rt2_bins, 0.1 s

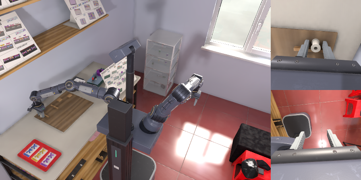R 295 -365 307, 0 0 -100, -1 -100 0, 62. L -189 778 24, 0 1 -100, 4 100 1, 38. Base. Camera -1018 -497 1441, 70 32 -64, 45 -89 4

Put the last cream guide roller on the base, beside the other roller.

0 128 128 128 128 128 128 111 128 128 128 128 128 128 226 128 128 128
